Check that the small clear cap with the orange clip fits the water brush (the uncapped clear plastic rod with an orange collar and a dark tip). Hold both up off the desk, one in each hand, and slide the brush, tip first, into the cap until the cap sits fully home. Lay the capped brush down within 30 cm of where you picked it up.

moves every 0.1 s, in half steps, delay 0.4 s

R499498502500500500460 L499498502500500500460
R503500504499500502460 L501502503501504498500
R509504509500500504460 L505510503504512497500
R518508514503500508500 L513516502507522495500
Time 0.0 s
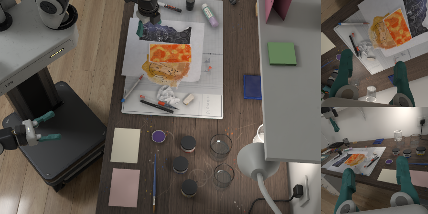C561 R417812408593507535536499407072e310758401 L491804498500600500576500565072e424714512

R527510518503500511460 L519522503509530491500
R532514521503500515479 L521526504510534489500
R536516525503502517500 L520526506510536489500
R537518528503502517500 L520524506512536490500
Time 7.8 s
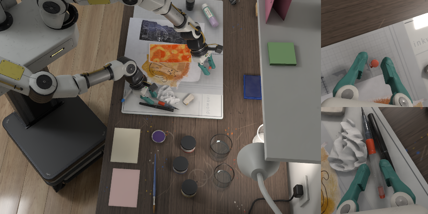C561 R494874464548585479461499408017e402807440 L552869495543584467439500421024e476768510

R498502499
hold
hold
R498500499500500500510
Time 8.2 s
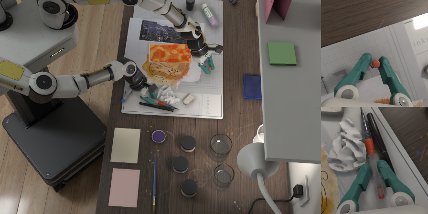C561 R493874464548585479461500408009e402807439 L552869495543584467439500421011e476768510

R498500499500500500509
hold
hold
hold
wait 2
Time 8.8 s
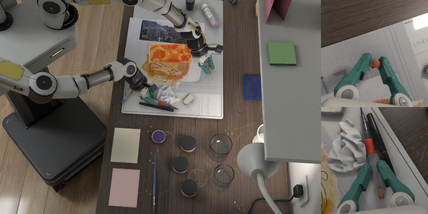C561 R494874464548585480461500408008e402807439 L552869495543584467439500421011e476768510

hold
R497500501498500499483
hold
hold
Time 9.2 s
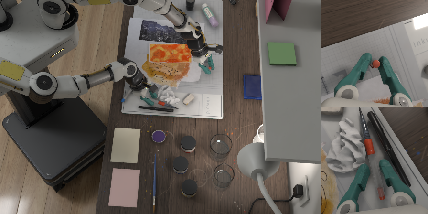C561 R494874464548585480461500408017e402807439 L552869495543584467439500421011e476768510

hold
hold
hold
R496476500e497500492 L497476501
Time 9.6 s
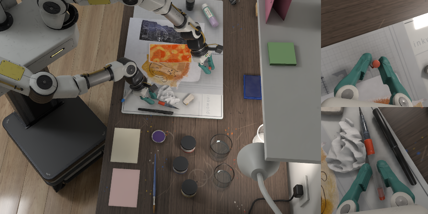C561 R494875464548585479461499408009e402807440 L552869495543584467439500421011e476768510

R496452503499498497500 L494454499
R495436509497496487500 L483432494500500509500
R494438517493494478500 L469422486502502519500
R493452523488492471500 L457420478502504526500
R494468529488490467500 L450428475502504532500e473456460
R493474532489490465500 L447430473501504537500e475464465
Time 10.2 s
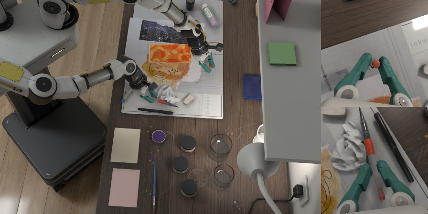C561 R494870464549585479462500408009e401807437 L552865495543584467439500421011e475764510

R493474532489490465500 L443430475503504538500e476470468
R491476531486490466500 L443432475504504536500e476474472
R491476531486490466500 L444430474503504538500e480478478
R491474531489490465500 L445430472503504538500e484484483
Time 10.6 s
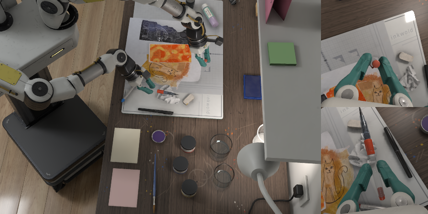C561 R493860468565572477467500406009e400805432 L544849491528590467438491422011e469752502

R493472532489488465500 L444430474503504538500e486486488
R496470529488488467500 L447434475502504535500
R500464527489490469500 L451438477503504533500
R508462520492494476500 L462452483502502526500
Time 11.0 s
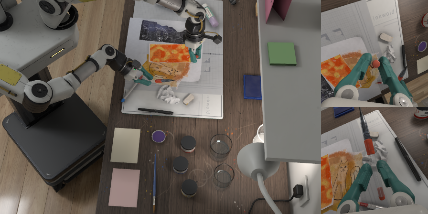C561 R491855475582552476473498404009e399806431 L533835486504595468440477423011e464744496

R512466513495496484500 L473466486502502519500
R508478506496498491500 L484482492
R501490503
hold
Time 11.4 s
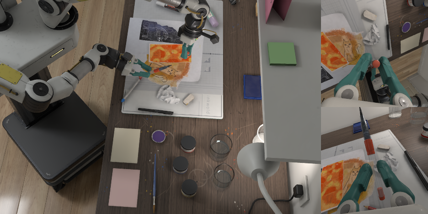C561 R491849481593529480480495402009e399807432 L522821481480594471446465424011e460741494

hold
hold
hold
hold
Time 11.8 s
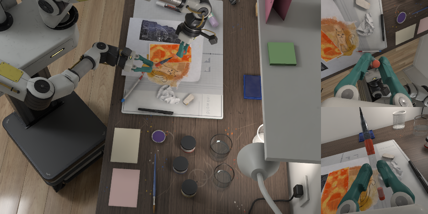C561 R493844483596522481482494402009e400806433 L519817479472592472448461424011e460740493

L496498500
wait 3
R506494501504502493500
R517490502505506489500
R521484499
R519476498
R520470497501500498500
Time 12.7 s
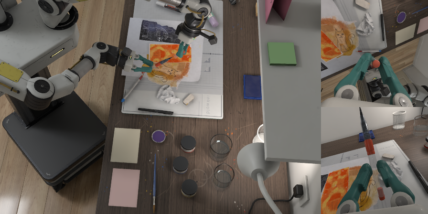C561 R493844483596521481482494402009e400806433 L519817479472592472448461424011e459740493

R521470495
R520472497
R517474497
R512478499
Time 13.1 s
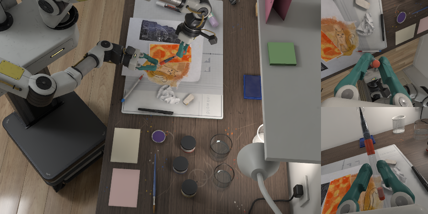C561 R498841483596518479479497402009e401806436 L519817479472592472448461424011e459740493

R508484497
R507486499
R508486497
hold
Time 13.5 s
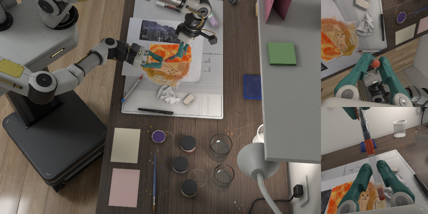C561 R503835482596517479479497402009e403803437 L519817479472592472448461424011e459740493

hold
R498496499
R492502498
R491504500
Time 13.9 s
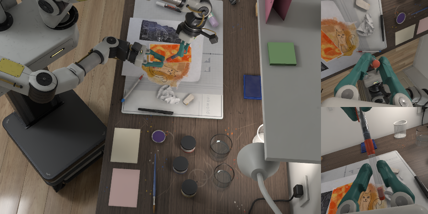C561 R504834482596518479479497402009e403802437 L520816479473592472448461424011e459740493

R491504500
R493502501
hold
hold
R497498501 L499496502500500500525
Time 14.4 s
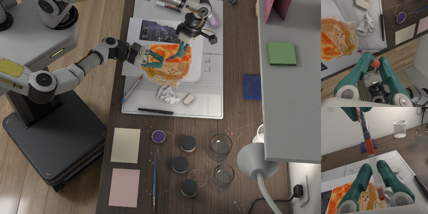C561 R503835482596517479479497402009e403802437 L519817479472592472448461424011e459740493

hold
hold
R496498498 L498496499
hold
hold
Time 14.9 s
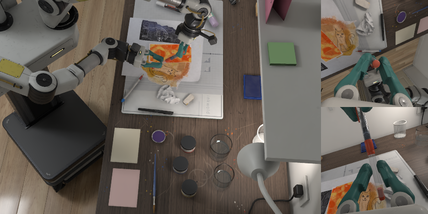C561 R503835482596517479479497402009e403803437 L519818479472592472448461424011e460741493

R497496501
hold
hold
hold
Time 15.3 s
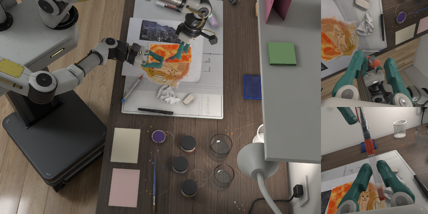C561 R503835482596517479479497402009e403803437 L519817479472592472448461424036e460741493

R485514499501500503500 L499488502
R471532494502500505500 L502478505
R471540474503498515500 L507470508
R478540451504496527500 L513466509499500497500
R484540438506496532500 L520472514499500493500
R488538436507496535500 L522480518498498486500
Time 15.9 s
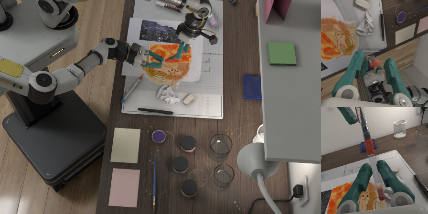C561 R502836482596518479479497402009e402803437 L519817479472592472448461424036e460741493

R490536436506496537500 L523496521498498481500
R487534437506496537500 L520508519498498481500
R486534435507496535500 L519516516498498481500
R486536435507496535500 L518514514498498481500
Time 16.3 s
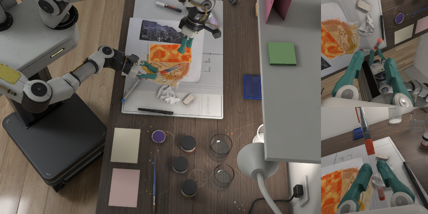C561 R497845474592534482481497402009e399804428 L522811481474592472448462424036e460740495

R488536436507496535500 L512512511499498484500
R485534436506496537500 L510508512500498487500
R485534436504496536500e497486492 L506506510500500491500
R486536439505496534500e500498500 L504504506499500493500
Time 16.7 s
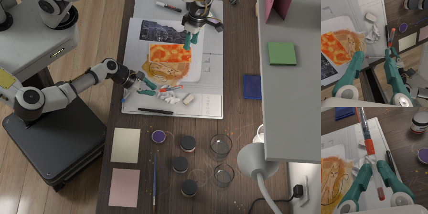C561 R495854460581557486485498401009e395800420 L528812485486594470444468424036e459739496

R490546454505498525500
R490554470503498515500
R493550487501498507500 L497498501
R495536497501500503500
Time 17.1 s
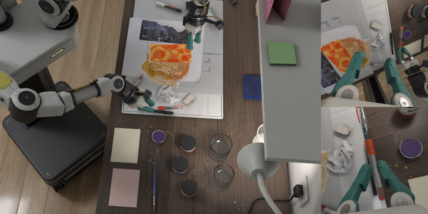C561 R493862446564577491489498401009e394796416 L531815488495595469442473423036e459738497

R496522500
R497508501500500500513
hold
hold
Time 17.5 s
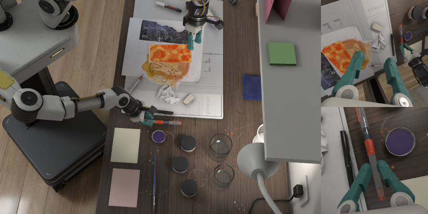C561 R491873439553585495491500400009e394799419 L531815488497595469442473423036e459737497

hold
hold
hold
R496478500
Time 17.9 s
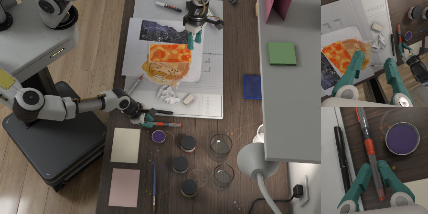C561 R491876439553585495490500400015e395801420 L531815488497595469442473423036e459737497

R494456499500500500518
R482436500
R470424502
R462422503
R461428502
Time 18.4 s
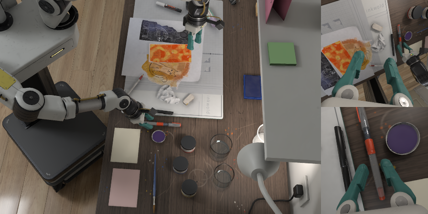C561 R491874439553585495490500400022e395800419 L531815488497595469442473423036e459737497

R467442503
R477460502
R488480501
R496492500
